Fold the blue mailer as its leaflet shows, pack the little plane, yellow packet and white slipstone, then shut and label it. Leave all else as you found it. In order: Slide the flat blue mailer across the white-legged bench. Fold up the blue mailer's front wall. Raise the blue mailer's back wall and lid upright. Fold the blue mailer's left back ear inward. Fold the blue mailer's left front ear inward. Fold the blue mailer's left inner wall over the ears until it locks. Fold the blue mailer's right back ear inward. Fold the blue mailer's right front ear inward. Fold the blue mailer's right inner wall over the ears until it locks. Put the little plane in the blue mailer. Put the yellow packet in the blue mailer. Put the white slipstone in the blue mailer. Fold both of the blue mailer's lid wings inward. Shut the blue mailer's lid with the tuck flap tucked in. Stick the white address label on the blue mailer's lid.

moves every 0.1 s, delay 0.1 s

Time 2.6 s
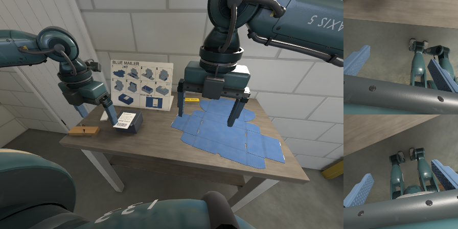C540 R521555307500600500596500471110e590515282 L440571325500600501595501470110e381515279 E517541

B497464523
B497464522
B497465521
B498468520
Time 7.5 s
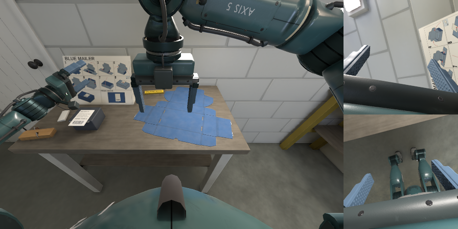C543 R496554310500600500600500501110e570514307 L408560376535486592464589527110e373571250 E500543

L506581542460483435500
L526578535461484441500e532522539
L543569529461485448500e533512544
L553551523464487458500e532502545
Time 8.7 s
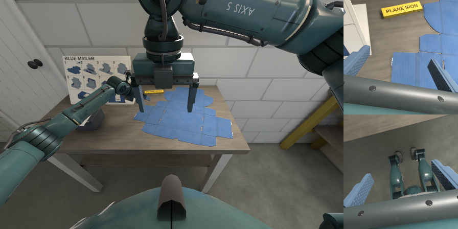C543 R496554310500600500600500501110e570514307 L454605400517574566594508466110e409573297 E500543

L520492494489494498500e515483514
L516492495491495498500e512485511
L512493496493496499500e510488508
L508495497495497500500e507491505
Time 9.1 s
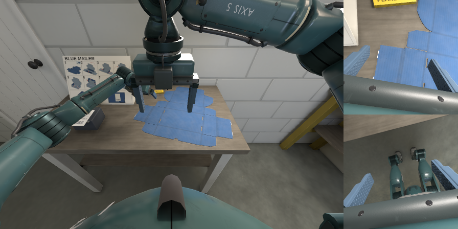C543 R496554310500600500600500501110e570514307 L462602398514582555597501474110e415565303 E500543

L504497498
hold
hold
L500500500
hold
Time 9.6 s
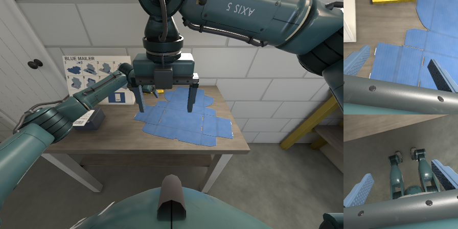C543 R496554310500600500600500501110e570514307 L463601397513584553597500476110e417563305 E500543

R500501500499501501460 L500502501500500500460
R498504498494508505460 L502512506500500500460
R496508495488515511460 L504524512500500500460
R495509495484520514460 L505530515500500500460
R494508495481523514460 L504528514500500500460
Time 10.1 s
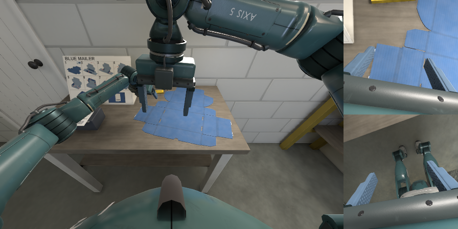C543 R496556309492599491599507490089e574518308 L464606400513584553597500476089e421564305 E500543

R492505496479526514460 L502517508500500500460
R492503498477527515460 L500506503500500500460
R492499501476529515460 L500500500500500500460
R493496504474531514460e527523492 L500499500500500500460
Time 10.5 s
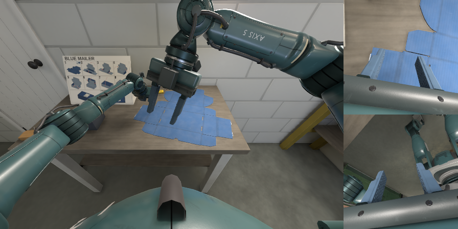C543 R492558307465589471585518451053e583529308 L465613403513584553597500476053e426566306 E500543

R493494510471533514460 L500499500500500500460
R495492516469534514465 L500500500500500500465
R497490522466535513500 L500500500
R500489528465535513500
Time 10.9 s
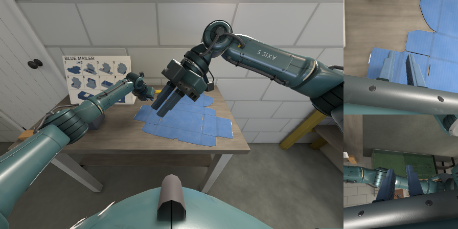C543 R490555311432564463549502413017e594540304 L465613403513584552597500476017e426566306 E500543

R504490535463535513500
R508492541462536514500e525516481
R514494547461536514500
R519498552460535514500
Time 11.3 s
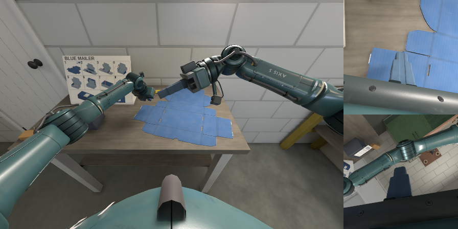C543 R491551325407532480505456410000e605548297 L465613403513584552597500476000e426566306 E500543

R526502556459536515500
R532507558459536516500
R538513557459535517500
R543519557459535519500
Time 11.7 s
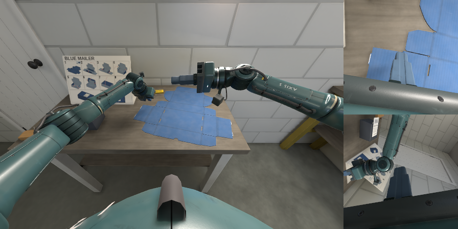C543 R501552348402510519482412456000e612552290 L465613403513584552597500476000e426566306 E500543

R547524554461534519500
R550529550462534520500
R553534545464535520500
R555538539465535521500
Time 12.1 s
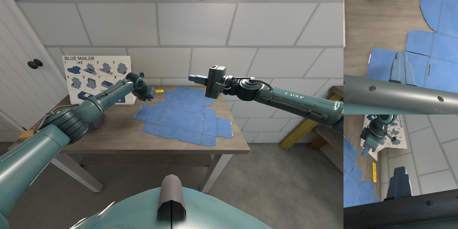C543 R520562371420509560503402519000e617551285 L465613403513584552597500476000e426566306 E500543

R554540531467534521500
R553543524469533520500
R550545517471533520500
R547545510472533519500
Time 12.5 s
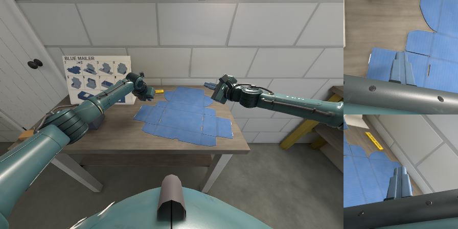C543 R543579385452526584548428550000e618547284 L465613403513584552597500476000e426566306 E500543

R543544503474533518500
R539541498477532517500
R533540493478531516500
R528536490480530514500
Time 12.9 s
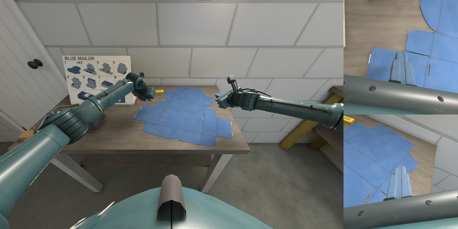C543 R562598387484551585585464538000e617548286 L465613403513584552597500476000e426566306 E500543

R516526488482527513500
R507518488484524512500
R500511489487522511500e489499512
R497510488488521510500
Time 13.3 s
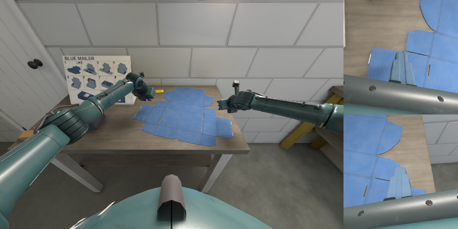C543 R570610383503571570599489507000e614550288 L465613403513584552597500476000e426566306 E500543

R496507488489519508500
R495506487490517507500
R497504492494510504500
R498502497497504501500
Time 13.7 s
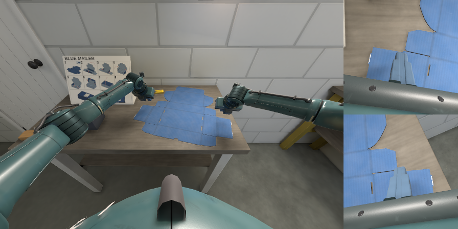C543 R569613377512582555598500479000e610550292 L465613403513584552597500476000e426566306 E500543

R500500500
hold
R501501502 L500502501501500500500
R503511508503499499500 L501511509504500499500
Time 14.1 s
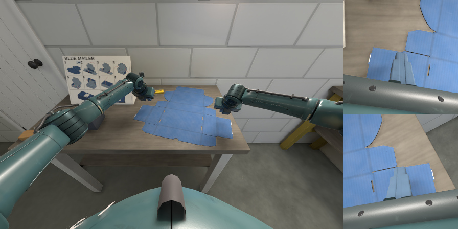C543 R568614377513584552597500475000e609550293 L465613403513584552597500476000e426566306 E500543

R505521515505499499500 L503522516506500498500
R507527518506500498500 L504527520507500498500
R507527518507500498500 L504526521508500498500
R505524514506500499500e490511506 L503524518508500498500
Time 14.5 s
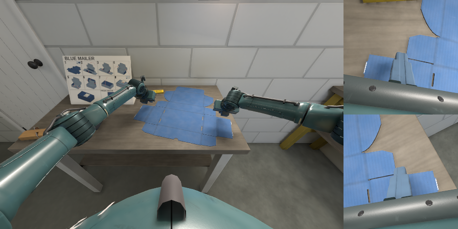C543 R570622383515580558597500476000e606556294 L466622410515579559597500475000e435569307 E500543

R504521511504500499500e492509503 L502523514507500498500
R502515506e494508502 L501518508
R501513501 L500512502502499500500
R500500500 L500504501500500500510
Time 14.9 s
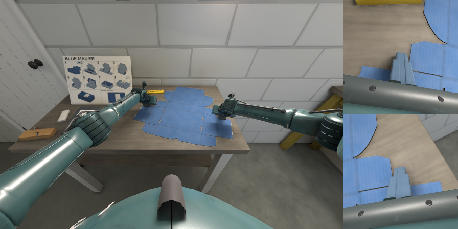C542 R571629387515576563597500476000e604559296 L467628414517574565597500475000e442570308 E500543

L501503502500500500505
hold
hold
hold
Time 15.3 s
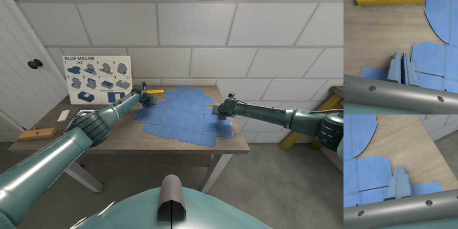C543 R571628387516577562597500476000e604558296 L466628414517574565597500475000e442570307 E500543

R500502501 L501502501
R501504502 L501504502
R501505502 L501505502
hold
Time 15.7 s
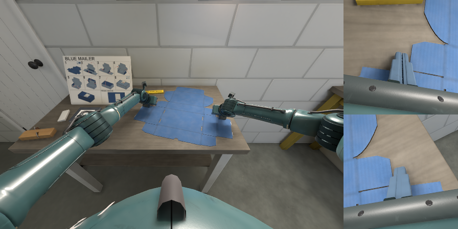C542 R572628387516577562597500476000e604559296 L467628415517574565597500475000e444569308 E500543

L500505501499500500500
hold
hold
R500505496 L499504495
